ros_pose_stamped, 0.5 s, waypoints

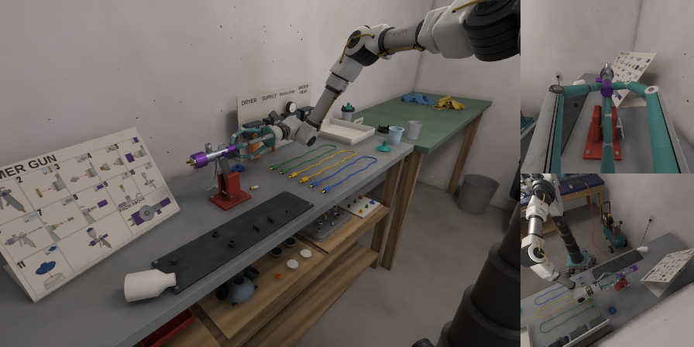R 503 -594 185, 90 43 0, 39 -81 -44, 18, tips 0 -16 198, 14 7 199, -12 9 199. Base. Camera 671 247 530, -26 -85 -46, -95 30 -2
pose: {position: {x: 0.5027, y: -0.5940, z: 0.1847}, orientation: {x: -0.707, y: 0.002, z: -0.636, w: 0.308}}
gripper: {position: 0.0184}
thumb: {thumb_x: 0.0000, thumb_y: -0.0163, thumb_z: 0.1975}
index: {index_x: 0.0138, index_y: 0.0069, index_z: 0.1987}
middle: {middle_x: -0.0120, middle_y: 0.0093, middle_z: 0.1990}
base: {forward: 0.0000, left: 0.0000, turn_left: 0.000}

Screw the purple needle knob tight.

pose: {position: {x: 0.5018, y: -0.5940, z: 0.1850}, orientation: {x: -0.685, y: 0.179, z: -0.538, w: 0.458}}
gripper: {position: 0.0036}
thumb: {thumb_x: 0.0000, thumb_y: -0.0023, thumb_z: 0.1931}
index: {index_x: -0.0113, index_y: -0.0040, index_z: 0.1882}
middle: {middle_x: 0.0111, middle_y: -0.0065, middle_z: 0.1878}
base: {forward: 0.0001, left: 0.0003, turn_left: 0.001}
